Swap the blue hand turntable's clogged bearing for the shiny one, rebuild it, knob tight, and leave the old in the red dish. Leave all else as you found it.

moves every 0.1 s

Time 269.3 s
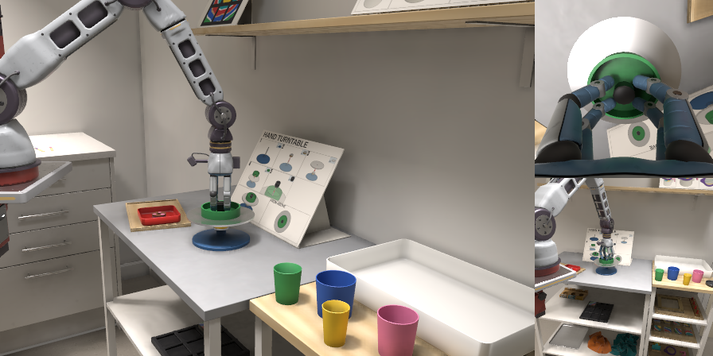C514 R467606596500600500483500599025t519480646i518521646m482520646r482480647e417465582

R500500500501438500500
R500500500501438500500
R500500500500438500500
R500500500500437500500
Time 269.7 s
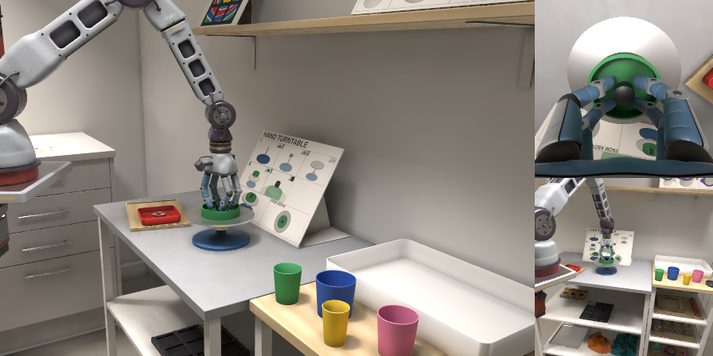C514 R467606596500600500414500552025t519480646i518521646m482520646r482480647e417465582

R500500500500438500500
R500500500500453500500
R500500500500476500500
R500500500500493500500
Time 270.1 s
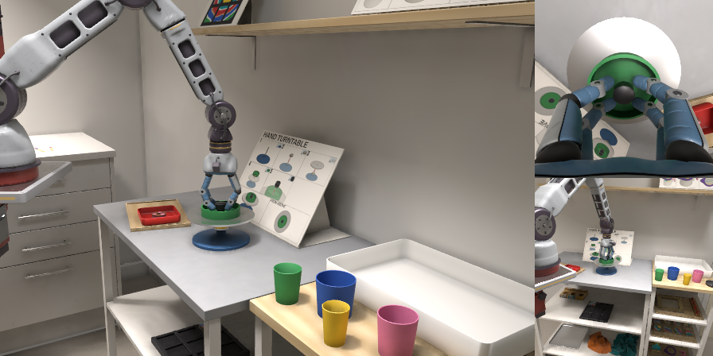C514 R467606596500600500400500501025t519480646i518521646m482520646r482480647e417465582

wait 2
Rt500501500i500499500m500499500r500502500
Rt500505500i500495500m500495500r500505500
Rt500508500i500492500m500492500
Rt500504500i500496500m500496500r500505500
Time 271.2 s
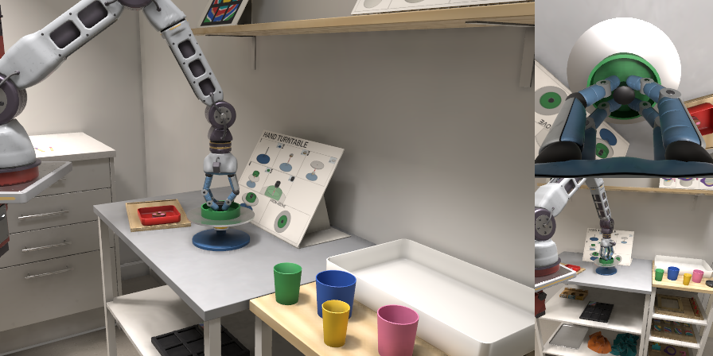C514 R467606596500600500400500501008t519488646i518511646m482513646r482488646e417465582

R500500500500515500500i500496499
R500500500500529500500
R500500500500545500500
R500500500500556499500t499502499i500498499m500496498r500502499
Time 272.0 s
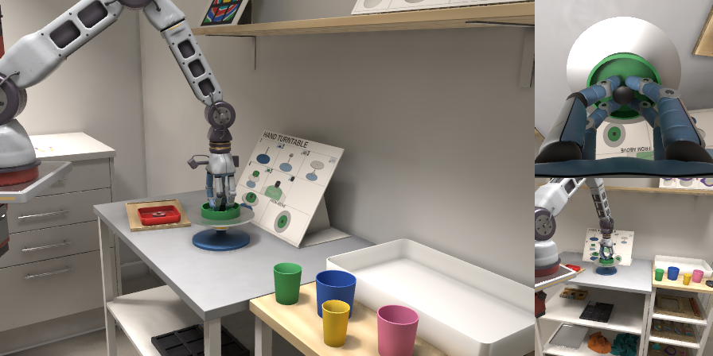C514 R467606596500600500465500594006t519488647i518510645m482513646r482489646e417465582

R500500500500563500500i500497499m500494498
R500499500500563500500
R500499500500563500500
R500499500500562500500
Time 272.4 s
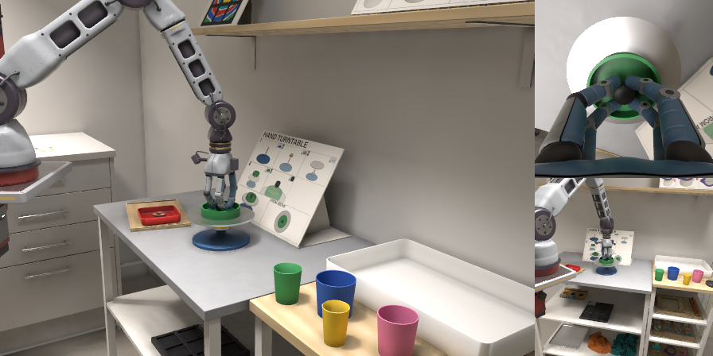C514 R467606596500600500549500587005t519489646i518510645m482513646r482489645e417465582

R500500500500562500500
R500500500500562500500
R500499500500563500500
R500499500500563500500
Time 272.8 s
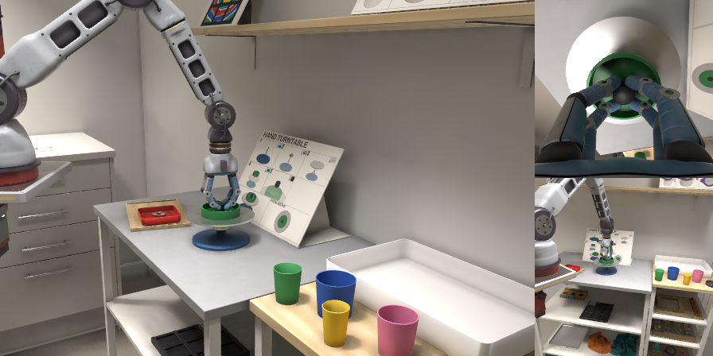C514 R467606596500600500598500519005t519489646i518510645m482513646r482489645e417465582

R500499500500562500500
R500499500500562500500
R500499500500562500500
R500500500500563500500
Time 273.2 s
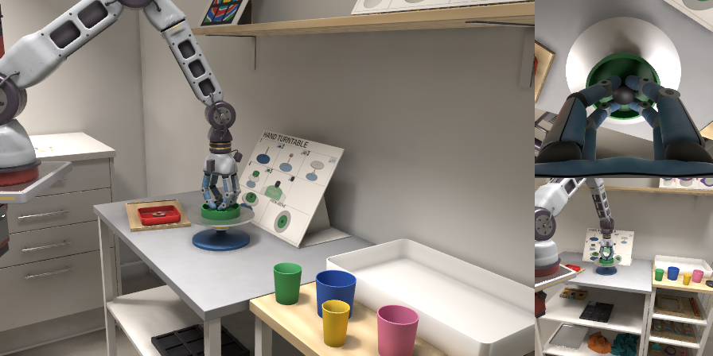C514 R467606596500600500579500438005t519489646i518510645m482513646r482489645e417465582

R500500500500563500500
R500499500500562500500
R500499500500562500500
R500499501500562500500
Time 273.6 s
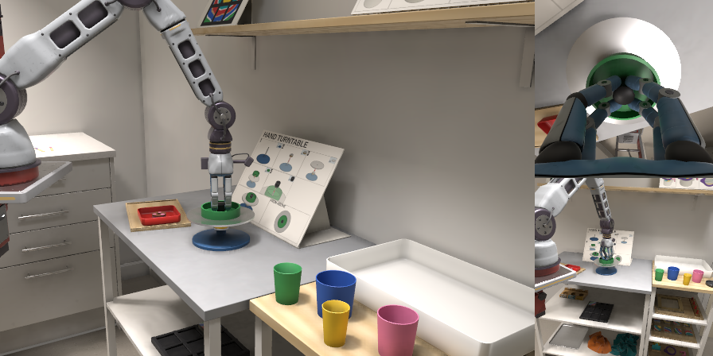C514 R467606596500600500504500400005t519489646i518510645m482513646r482489645e417465582

R500499501500563500500
R500499501499563500500
R500499500500562500500
R500499500500557500500
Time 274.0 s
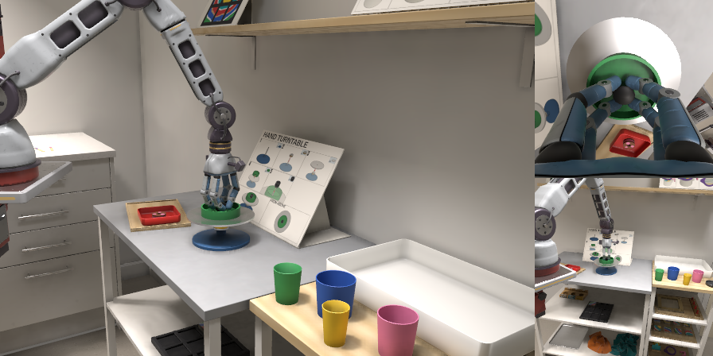C514 R467606596500600500427500432005t519489646i518510645m482513646r482490645e417465582

R500499500500536500500
hold
R500499501500502500500t500502499i500498499m500495498r500502499
Rt500501500m500496499r500501500
hold
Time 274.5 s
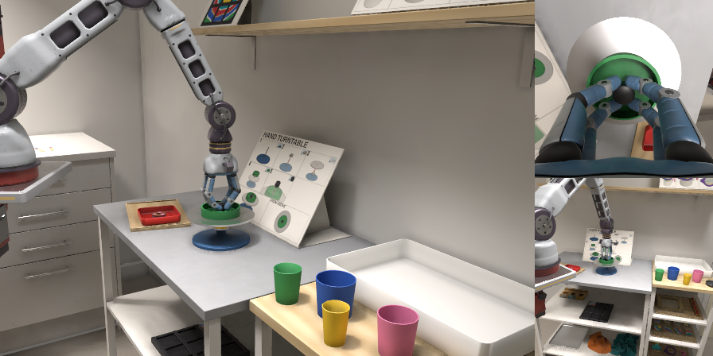C514 R467606596500600500409500458005t519489646i518510645m482512646r482489646e417465582

Rt499500500i500500499m500497499r500501500
Rt499496500i500504500m500502499r500496500
Rt499492500i500508501m500506500r500492501
Rt500492501i500509502m500507501r500491501
Rt500494501i500508502m500506501
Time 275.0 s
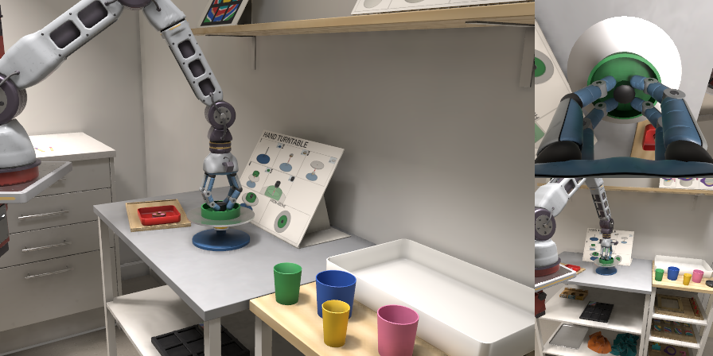C514 R467606596500600500409500458021t518481647i518518647m482518647r482482646e417465582

Rt500498500i500504500m500503500
R500501499500492500500i500501500
R500501499500479500500
R500500500500462500500
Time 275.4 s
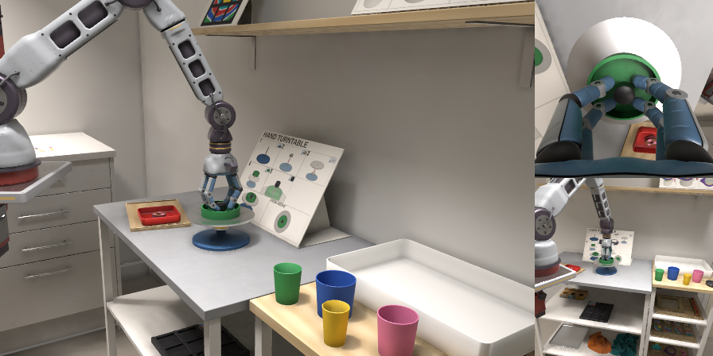C514 R467606596500600500418500442024t518480646i518520647m482520646r482480647e417465582

R500500500500447500500
R500500500500439500500
R500500500500437500500
R500500500500437500500
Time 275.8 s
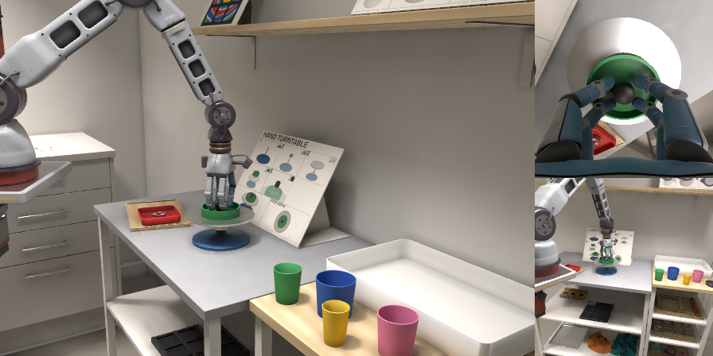C514 R467606596500600500488500401024t518480646i518520647m482520646r482480647e417465582

R500500500500436500500
R500500500500436500500
R500500500500436500500
R500500500500436500500
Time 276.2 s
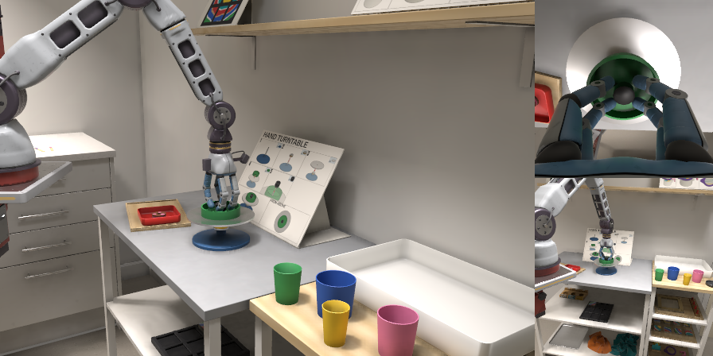C514 R467606596501600500569500428024t518480646i518520647m482520646r482480647e417465582

R500500500500436501500
R499500500500437501500
R500500500500437500500
R500500500500452500500
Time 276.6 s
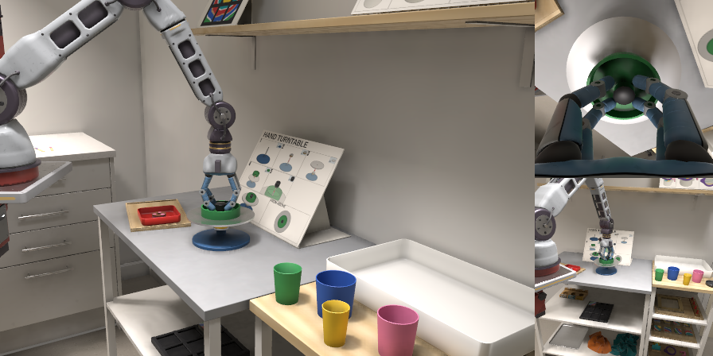C514 R467606596500600500600500506024t518480646i518520647m482520646r482480647e417465582

R500500500500475500500
R500500500
hold
hold
Rt500502500i500497500m500498500r500502500
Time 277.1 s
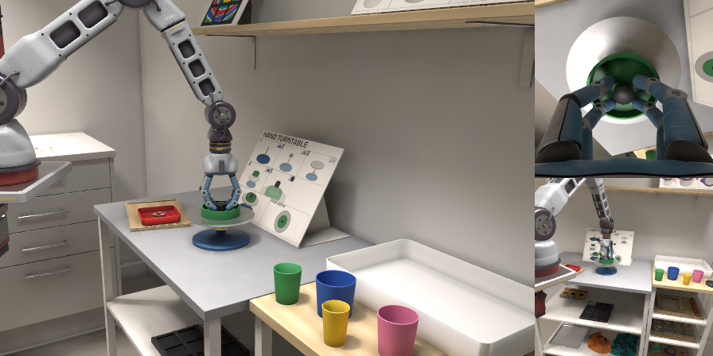C514 R467606596500600500598500518024t518480646i518520647m482520646r482480647e417465582

Rt500504500i500494500m500495500r500505500
Rt500504500r500505500
Rt500504500i500494500m500495500r500505500
Rt500504500m500495500r500505500
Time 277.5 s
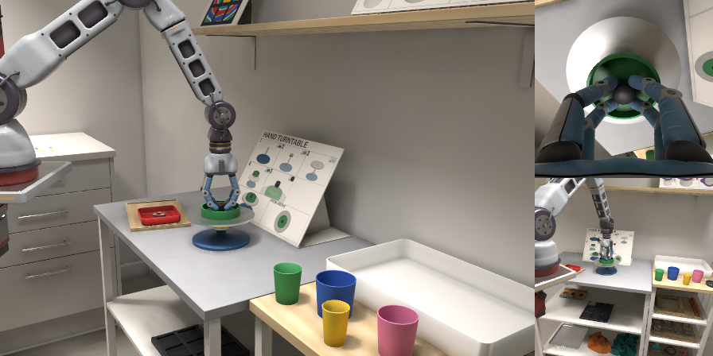C514 R467606596500600500598500517013t518485646i518514647m482515646r482485647e417465582

Rt500501500i500498499m500499500r500502499
Rt500506497i500488495m500490496r500512495
Rt500514493i500477488m500479489r500523488
Rt500519490i500471483m500472484r500530483
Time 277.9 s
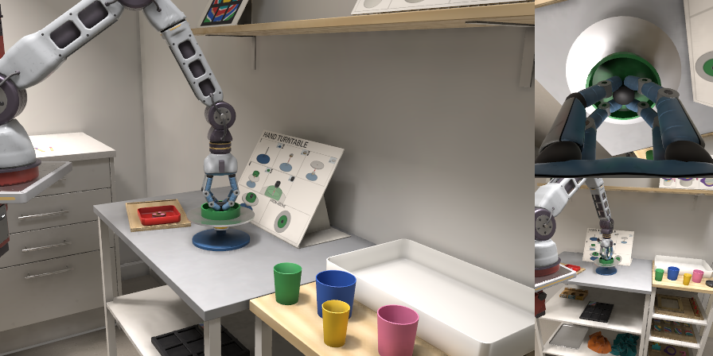C514 R467606596500600500598500517000t519491644i518508644m482508644r482491644e417465582

Rt500519490i500471482m500472483r500530482
R500498500500502500500t500516492i500473484m500474485r500528484
R500498500500510500500i500474485m500475486r500527485
R499498500500521500500t499513493i500475486m500477487r500525486
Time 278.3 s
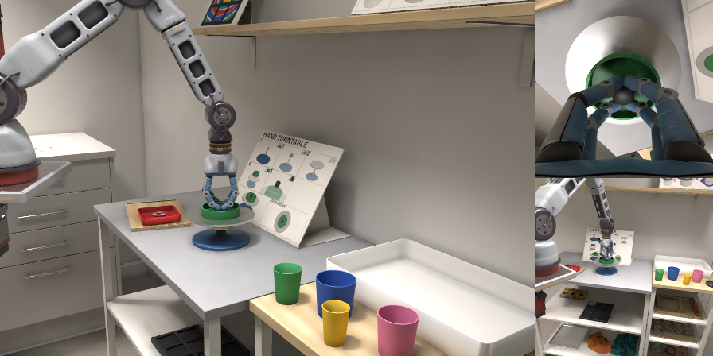C514 R467606596500600500600500509000t520493643i518507644m482507644r482492644e417465582

R499499500500532500500t499512494i500477487m500478488r500523487
R500499500500540500500t499511495i500479489m500480490r500521489
R500499500500544500500t499510495i500481490m500482491r500519490
R500499500500543500500t499509496i500482491m500483492r500518491
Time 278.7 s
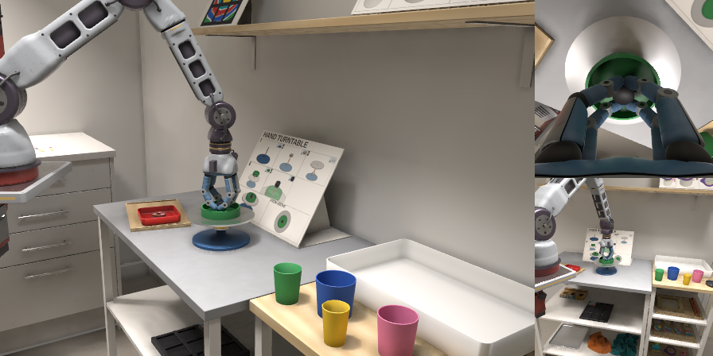C514 R467606596500600500590500456000t519493644i518507644m482507644r482492644e417465582

R499499500500538500500t499508497i500484493m500485493r500516493
R500499500500533500500t499507497i500486494m500487494r500515494
R500499500500529500500t499506497i500487494m500488494r500514494
R500499500500526500500t499505498i500490496m500490496r500511496
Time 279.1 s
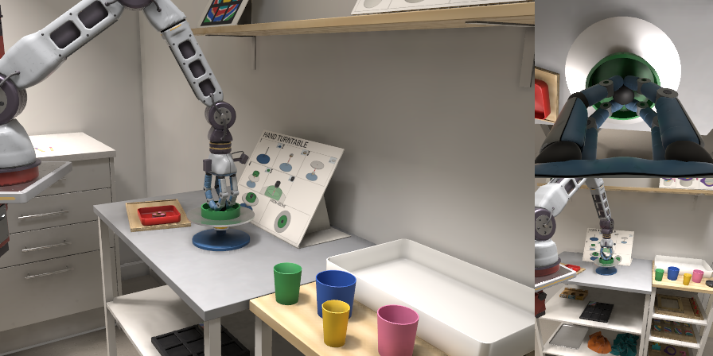C514 R467606596500600500562500421000t519492645i518507645m482508645r482492645e417465582

R500499500500525500500t499503499i500493497m500493497r500508497
R500499500500525500500t499502500i500493498m500494498r500507498
R500500500500526500500t499501499i500495498m500496498r500505498
R500500500500524500500t499501500i500497499m500497499r500503499
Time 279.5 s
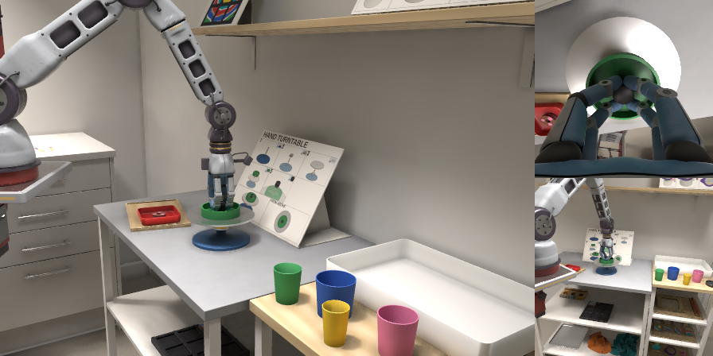C514 R467606595500600500531500405001t519490645i518507645m482510646r482492646e417465582

R500500500500518500500t499500500i500499500m500498500r500501500
R500500500500513500500m500498500r500499500
R500500500500499500500i500501501m500499500
Ri500502501r500498501
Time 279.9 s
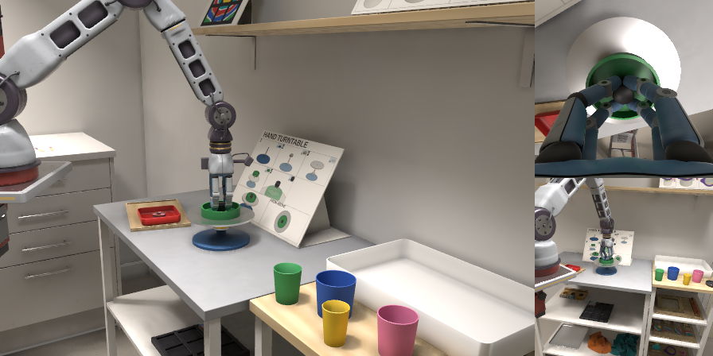C514 R467606595500600500525500403002t518489646i518508646m482510646r482491646e417465582

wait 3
R500501500
R500502500t500501500i499500500
Rt500499500m500501500
Ri500501500r500499500
Ri500502500m500501500r500498500
Rt500498500m500502500
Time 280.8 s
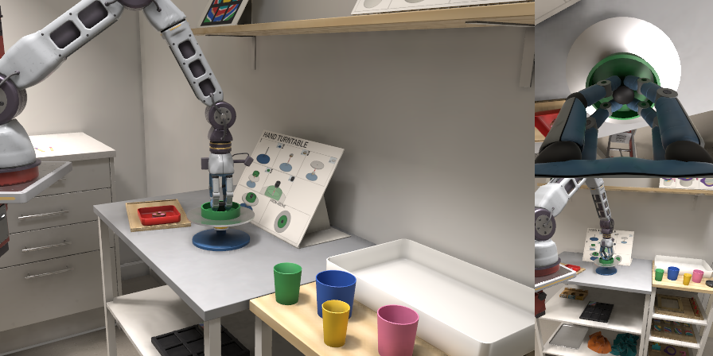C514 R467606596500600500524500403004t519489646i518508646m482511646r482491646e417465582

Rt500497500i500504500m500503500r500496500
R500499500t500492500i500510501m500508500r500490501
R500489500t500489500i500517501m500511500r500484501
R500478500t500489500i500523501m500511500r500478501
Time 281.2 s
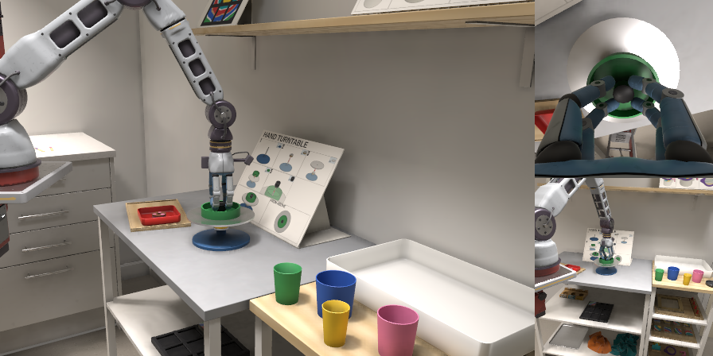C514 R467604596500600500524500403024t519479646i518518646m482520646r482481646e417464582

R500471500t500491501i500521501m500510501r500479501
R500474500i500508500m500506500r500493500
R500483500i500500501r500501500
Ri500496500
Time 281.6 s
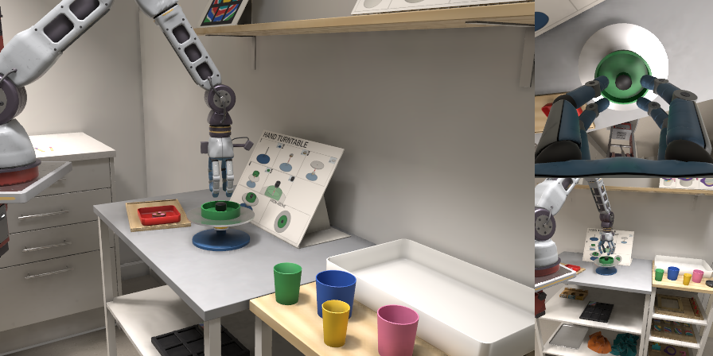C514 R467595596500600500524500403042t519472647i518530647m482527646r482470646e411458580

Ri500497500m500501500
hold
hold
R499493499t500496500i500503500m500504500r500497500
R498484498t500493500i500507500m500508500r500493500
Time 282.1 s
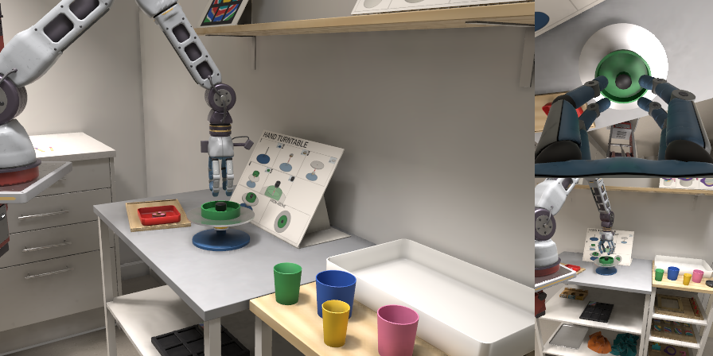C514 R467593595500600500524500403044t519470647i518530646m482530646r482470646e411458580

R492474495t500490500i500510500m500510500r500490500
R486471491t500490500i500511500m500511500r500489500
R474472484t500489500i500511500m500511500r500489500
R466478479t500489500i500512500m500512500r500489500
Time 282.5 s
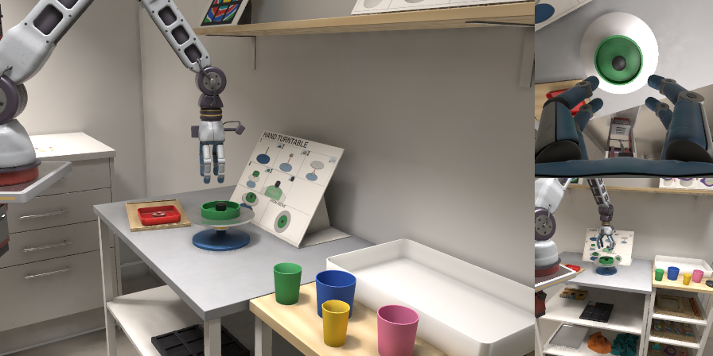C514 R460583591500600500523500403071t519456647i518543647m482543646r482457646e403449577

R463485478t500489500i500512500m500512500r500489500
R467490480t500489500i500512500m500512500r500488500
R475494484t500490500i500511500m500511500r500488500
R482496489t500489500i500511500m500511500r500489500
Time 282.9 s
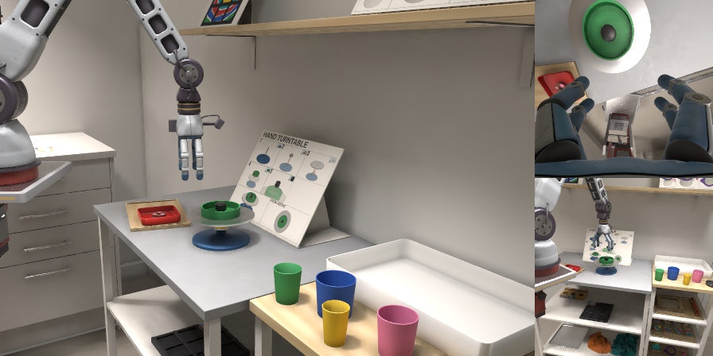C514 R448579583500600500523500403099t519442647i518557647m482557647r482442647e393441571

R491499495t500489500i500511500m500511500r500489500
R497499498t500490500i500511500m500511500r500489500
Rt500492500i500511500m500511500r500489500
Rt500493500
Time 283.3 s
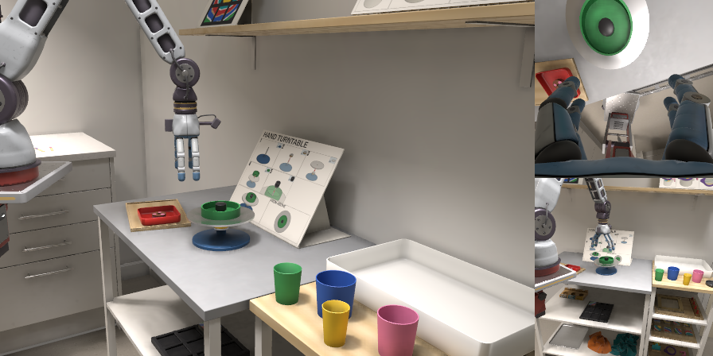C514 R446578582500600500524500403126t519429647i518572647m482573647r482428647e391440571

hold
hold
hold
hold
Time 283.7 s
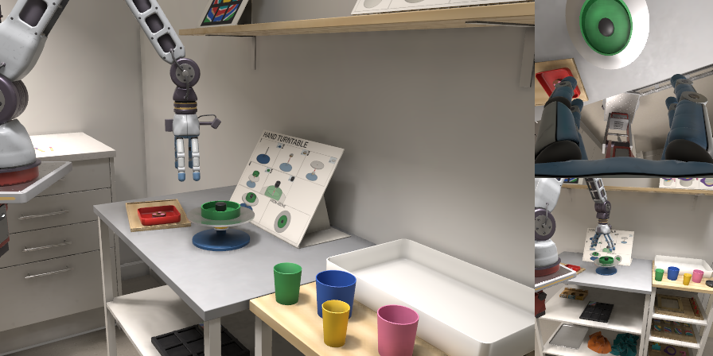C514 R446578582500600500524500403126t519426647i518574647m482574647r482426647e391440571

hold
hold
hold
hold
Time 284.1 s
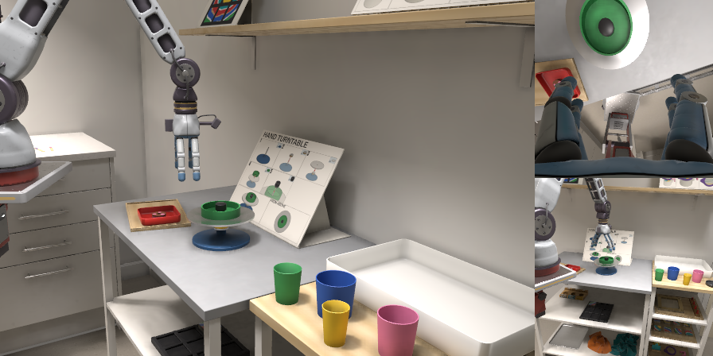C514 R446578582500600500524500403126t519426647i518574647m482574647r482426647e391440571

done
